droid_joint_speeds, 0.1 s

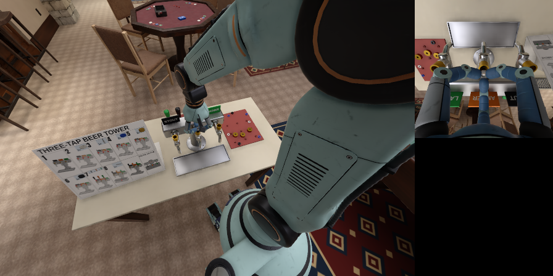R joints -7 1 122 -1 48 -40, 354 46 262, 0 0 -100, 67 74 0, 10, tips 0 -14 133, 12 6 132, -11 6 132. Torso joints 267. Base. Camera 33 176 741, 46 -26 -85, -49 -87 0

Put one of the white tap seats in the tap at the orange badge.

[0.00, 0.05, 0.02, 0.00, -0.07, 0.00, 1.00, 0.000, 0.000, 0.000, 0.000, 0.000, 0.000, 0.000, 0.000, 0.000, 0.000, 0.000, 0.000, 0.00]
